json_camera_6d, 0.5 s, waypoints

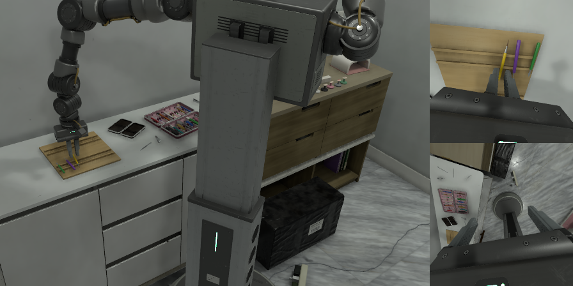R 279 -418 1706, -6 84 54, 91 27 -31, 110. L -525 37 1760, -6 84 54, -87 22 -43, 13. Base. Camera 1828, 6 -84 -54
{"right": {"position": [0.279, -0.418, 1.706], "rotation": [0.407, -0.474, 0.781, 0.912, 0.266, -0.313], "gripper": 0.110}, "left": {"position": [-0.525, 0.037, 1.760], "rotation": [0.485, 0.498, -0.719, -0.873, 0.223, -0.434], "gripper": 0.013}, "base": [0.000, 0.000, 0.000]}

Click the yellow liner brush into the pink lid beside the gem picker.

{"right": {"position": [0.279, -0.418, 1.706], "rotation": [0.407, -0.474, 0.781, 0.912, 0.266, -0.313], "gripper": 0.110}, "left": {"position": [-0.524, 0.049, 1.768], "rotation": [0.480, 0.499, -0.721, -0.875, 0.221, -0.430], "gripper": 0.000}, "base": [0.000, 0.000, 0.000]}
